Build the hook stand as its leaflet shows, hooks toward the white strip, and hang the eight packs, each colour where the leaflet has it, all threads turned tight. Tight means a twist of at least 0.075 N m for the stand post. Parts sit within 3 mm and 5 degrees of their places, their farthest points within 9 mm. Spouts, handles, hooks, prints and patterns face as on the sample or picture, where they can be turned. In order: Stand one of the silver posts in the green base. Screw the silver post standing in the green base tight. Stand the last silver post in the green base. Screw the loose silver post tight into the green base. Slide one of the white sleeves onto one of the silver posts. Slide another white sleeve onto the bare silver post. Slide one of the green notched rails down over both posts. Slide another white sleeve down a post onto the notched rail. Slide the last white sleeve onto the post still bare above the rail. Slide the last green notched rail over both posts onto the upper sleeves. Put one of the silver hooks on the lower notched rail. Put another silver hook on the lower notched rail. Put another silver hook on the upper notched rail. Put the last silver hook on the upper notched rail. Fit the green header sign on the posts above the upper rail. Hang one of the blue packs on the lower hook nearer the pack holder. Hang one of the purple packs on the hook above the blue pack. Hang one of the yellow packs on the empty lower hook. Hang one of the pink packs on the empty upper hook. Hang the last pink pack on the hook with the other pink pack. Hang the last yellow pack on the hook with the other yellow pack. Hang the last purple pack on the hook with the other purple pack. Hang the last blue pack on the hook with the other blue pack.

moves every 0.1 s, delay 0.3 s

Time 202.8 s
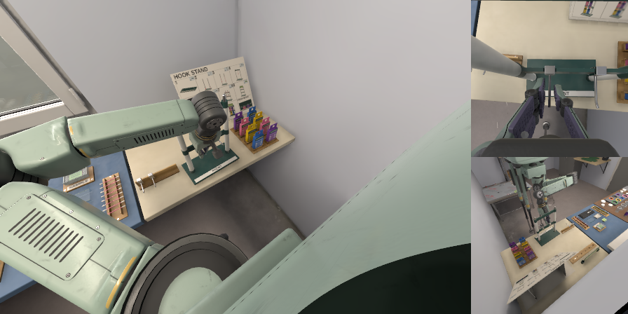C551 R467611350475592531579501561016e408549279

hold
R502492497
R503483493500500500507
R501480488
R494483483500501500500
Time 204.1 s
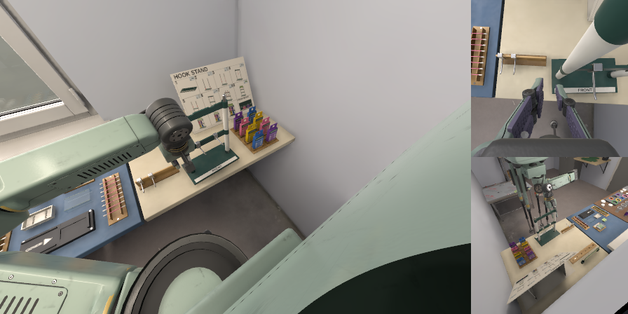C551 R448607334476591533581500558022e401552251

R457528490500501501500e502527462
R462529491500502501500
R471528495
R482523500
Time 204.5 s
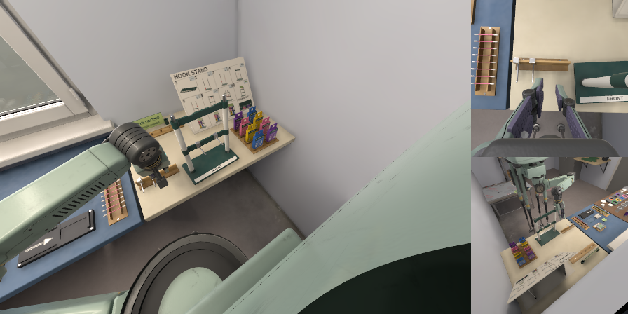C551 R429618329478592533583500556022e400564231

R491516502500500500500
R497509502
hold
hold
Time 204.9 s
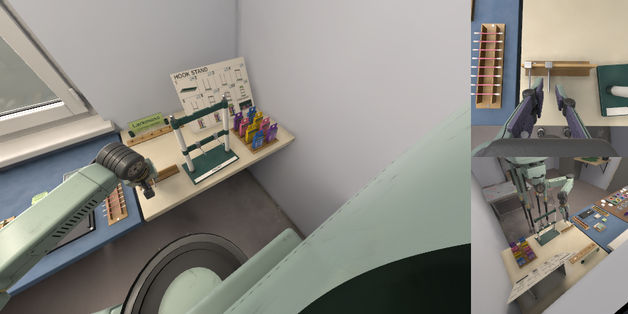C551 R418629328478592534584500555022e401572222

hold
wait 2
R499505502
R498511504500500500493
R496515506
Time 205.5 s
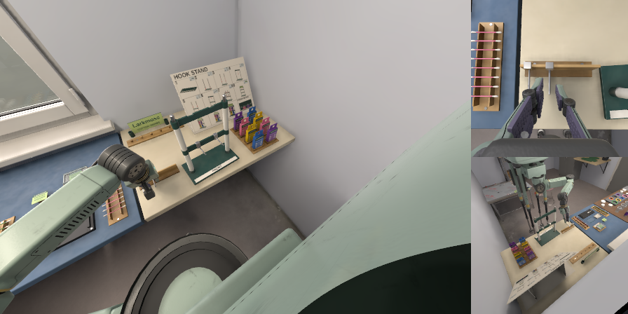C551 R417630328478591534584500555022e401573222

R496517507
R497515506
R497512504
R498506502
